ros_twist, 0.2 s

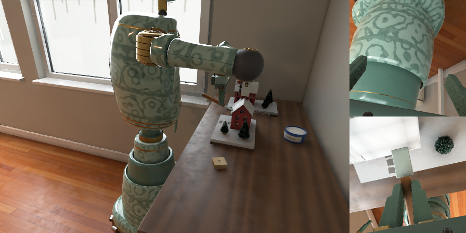R 333 -68 976, 6 -1 -100, -25 -97 0, 13. L 45 292 626, -1 -58 -82, 100 0 -1, 110. Base. Camera 203 -1008 1323, -7 91 -41, 100 9 1

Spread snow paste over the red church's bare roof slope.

right_twist: {linear: {x: -0.011, y: -0.031, z: -0.002}, angular: {x: 0.00, y: 0.00, z: 0.00}}
right_gripper: {position: 0.000}
left_twist: {linear: {x: 0.000, y: 0.000, z: 0.000}, angular: {x: 0.00, y: 0.00, z: 0.00}}
left_gripper: {position: 0.110}
cmd_vel: {linear: {x: 0.000, y: 0.000}, angular: {z: 0.00}}
